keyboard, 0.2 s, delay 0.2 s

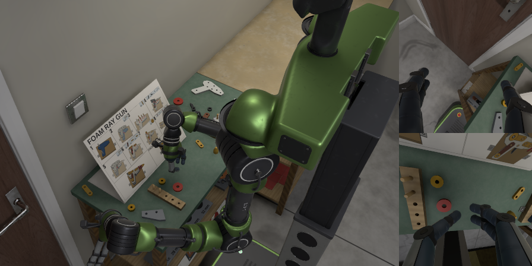R -45 1194 942, 18 97 14, 33 -20 92, 16, tips 0 -17 146, 12 16 147, -12 16 146. L -283 1102 572, -49 87 8, -7 -13 99, 126, tips 0 75 145, 12 -74 147, -12 -74 147. Base. Camera 1281, 2 73 68, 100 -3 0

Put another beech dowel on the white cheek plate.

R> a18 f9 s23 q5
